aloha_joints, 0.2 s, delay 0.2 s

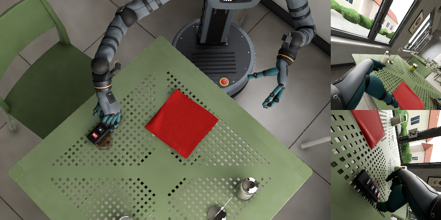R joints 45 61 -14 63 74 -63 -77, 550 -510 818, 42 -43 -80, 71 70 0, 46, tips 15 5 124, 15 88 125, 6 44 74, -10 40 66, -21 39 60. L joints 25 26 -15 131 32 -66 85, 483 46 911, 35 -86 -37, -93 -35 -5, 96, tips 15 12 123, 21 -106 124, 4 -106 125, -13 -107 122, -28 -104 102. Torso joints 554. Camera 1123 -352 2541, -33 4 -94, 4 100 2
[0.431, 0.450, -0.265, 2.282, 0.563, -1.157, 1.490, 1.00, 0.015, 0.012, 0.123, 0.021, -0.106, 0.124, 0.004, -0.106, 0.125, -0.013, -0.107, 0.122, -0.028, -0.104, 0.102, 0.792, 1.058, -0.244, 1.106, 1.299, -1.096, -1.337, 0.48, 0.015, 0.005, 0.124, 0.015, 0.088, 0.125, 0.006, 0.044, 0.074, -0.010, 0.040, 0.066, -0.021, 0.039, 0.060, 0.554]

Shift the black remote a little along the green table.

[0.453, 0.451, -0.264, 2.284, 0.571, -1.176, 1.499, 1.00, 0.015, 0.012, 0.123, 0.021, -0.106, 0.124, 0.004, -0.106, 0.125, -0.013, -0.107, 0.122, -0.028, -0.104, 0.102, 0.805, 1.062, -0.245, 1.111, 1.296, -1.111, -1.330, 0.47, 0.015, 0.005, 0.124, 0.015, 0.088, 0.125, 0.006, 0.044, 0.074, -0.010, 0.040, 0.067, -0.021, 0.039, 0.059, 0.538]
